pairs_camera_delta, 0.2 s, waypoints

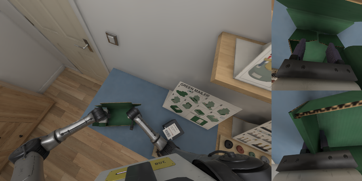R -11 223 800, 5 36 93, -100 5 4, 19. L -235 215 739, -1 36 93, -3 -93 36, 60. Base. Head -12 69. Camera 852, 0 -36 -93

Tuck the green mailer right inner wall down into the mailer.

R: position x=+0 y=+7 z=+9 rotation rx=+0.5 ry=+6.1 rz=-2.4 grip=-1 | L: position x=-6 y=-13 z=-31 rotation rx=+0.5 ry=-0.4 rz=-0.9 grip=-3 | base forward=+0 left=+0 turn_left=+0.0
